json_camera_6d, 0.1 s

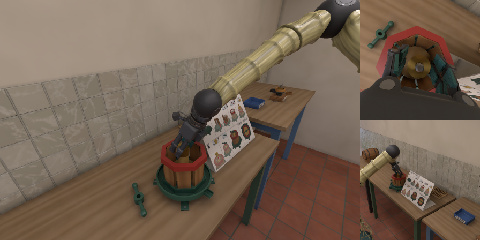R 7 106 647, -33 68 66, 62 -37 69, 62. Base. Camera 575, -2 -89 -45
{"arm": {"position": [0.007, 0.106, 0.647], "rotation": [-0.712, -0.636, 0.298, 0.621, -0.370, 0.691], "gripper": 0.062}, "base": [0.000, 0.000, 0.000]}

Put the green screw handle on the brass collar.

{"arm": {"position": [0.005, 0.081, 0.634], "rotation": [-0.712, -0.635, 0.299, 0.621, -0.371, 0.691], "gripper": 0.062}, "base": [0.000, 0.000, 0.000]}
